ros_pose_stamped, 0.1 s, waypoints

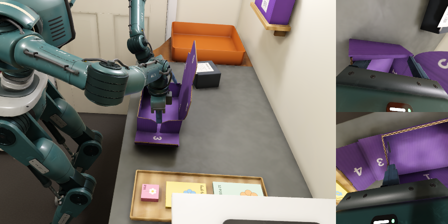R 452 -130 62, 7 2 -100, 5 100 2, 0. L 475 86 65, 52 -2 -85, 85 1 52, 93. Base. Camera 399 -955 738, 8 79 -61, 100 -5 7
right_pose: {position: {x: 0.4517, y: -0.1300, z: 0.0622}, orientation: {x: 0.027, y: 0.999, z: 0.011, w: 0.034}}
right_gripper: {position: 0.0000}
left_pose: {position: {x: 0.4751, y: 0.0862, z: 0.0652}, orientation: {x: 0.679, y: 0.682, z: 0.184, w: 0.199}}
left_gripper: {position: 0.0925}
base: {forward: 0.0000, left: 0.0000, turn_left: 0.000}

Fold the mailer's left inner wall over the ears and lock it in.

right_pose: {position: {x: 0.4515, y: -0.1317, z: 0.0485}, orientation: {x: 0.027, y: 0.999, z: 0.009, w: 0.033}}
left_pose: {position: {x: 0.4768, y: 0.0914, z: 0.0549}, orientation: {x: 0.681, y: 0.684, z: 0.183, w: 0.187}}
left_gripper: {position: 0.0924}
base: {forward: -0.0010, left: 0.0010, turn_left: 0.000}
